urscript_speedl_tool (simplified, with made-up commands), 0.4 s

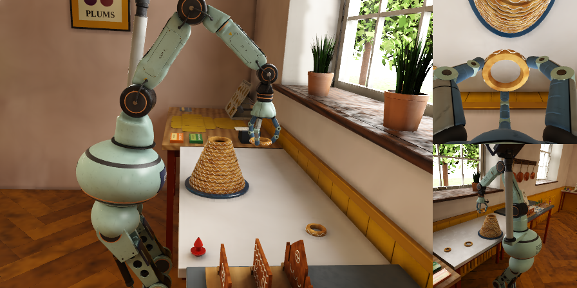R 191 354 1325, 0 100 0, 42 0 91, 77, tips 0 -46 146, 42 23 147, -40 23 146. Base. Camera 1359, 1 28 96, 100 -5 0

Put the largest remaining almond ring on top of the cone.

speedl(in_tool([0.188, -0.081, -0.080, 0.00, 0.00, 0.00]), a=5)
rq_move(144)
set_thumb([0.000, 0.000, 0.000])
set_index([0.000, 0.000, 0.000])
set_middle([0.000, 0.000, 0.000])
set_base([0.000, 0.000, 0.000])
